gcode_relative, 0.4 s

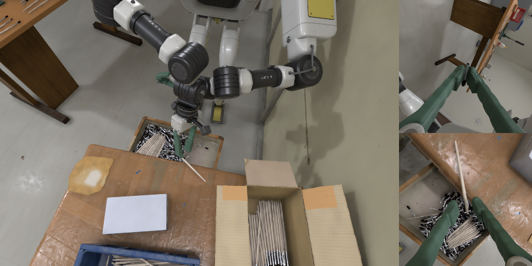R 726 11 45, 41 -2 -91, 78 -52 36, 26. L 458 -146 97, -40 -80 -43, 2 -48 88, 3. Camera 1001 111 739, -46 -7 -89, -20 98 2

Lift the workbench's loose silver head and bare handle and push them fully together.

T1 G91 G1 X5.9 Y-4.6 Z-20.3 A0.0 B0.0 C0.0 S16.0
T2 G91 G1 X-0.1 Y-0.4 Z0.0 A0.0 B0.0 C0.0 S0.0
